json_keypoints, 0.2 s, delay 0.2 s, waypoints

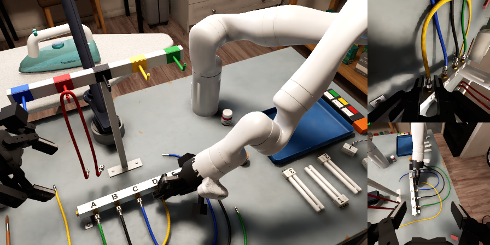R 338 -177 344, 20 63 -75, 95 -31 -1, 85. L 315 36 53, -33 -62 -72, -9 -73 67, 21. Camera 713 -136 779, -59 34 -73, 51 86 -1
{"right": {"points": [313.7, -253.4, 433.5, 287.6, -161.1, 344.2, 387.8, -193.4, 343.5]}, "left": {"points": [354.4, 110.2, 139.2, 312.9, 21.3, 67.1, 316.7, 51.4, 39.5]}}

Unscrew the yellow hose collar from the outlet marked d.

{"right": {"points": [314.1, -253.1, 433.6, 287.8, -161.0, 344.2, 388.1, -193.3, 343.5]}, "left": {"points": [357.7, 132.9, 111.5, 314.6, 27.6, 68.2, 317.0, 48.9, 33.4]}}
